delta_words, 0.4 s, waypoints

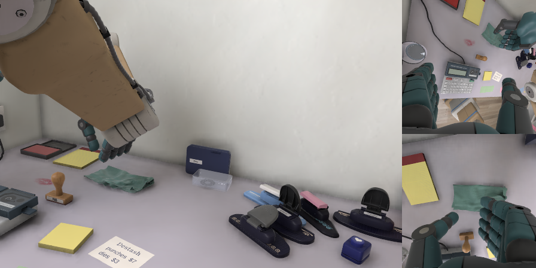R -245 320 878, 0 100 -1, 88 -1 -48, 50, tips 0 -39 180, 43 37 183, 14 37 183, -14 37 183, -43 37 183. L -529 156 736, 42 90 4, 91 -42 -2, 156, tips 0 97 180, 43 -93 183, 14 -93 183, -14 -93 183, -43 -93 183. Camera 426, 2 29 96, 100 -7 0

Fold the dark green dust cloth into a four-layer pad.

R right 34 down 59 near 1 ccw 1 open 31t500484500i500515500m500515500r500515500l500515500 L right 0
